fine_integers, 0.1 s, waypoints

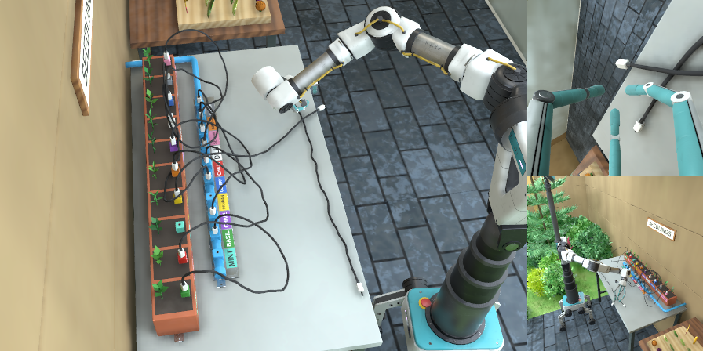R 491 -602 856, -48 -54 -70, 83 0 -56, 36, tips 0 -24 200, 21 12 200, -21 12 199. Base. Camera 652 889 2294, -1 -62 -78, -100 1 0
49082,-60152,85577,-18413,-22034,12163,3585,0,-2443,19954,2088,1196,19980,-2133,1202,19935,0,0,0

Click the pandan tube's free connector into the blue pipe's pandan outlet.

49107,-60292,85697,-18936,-21760,11812,3672,0,-2503,19926,2106,1193,19987,-2186,1222,19977,-1,29,1
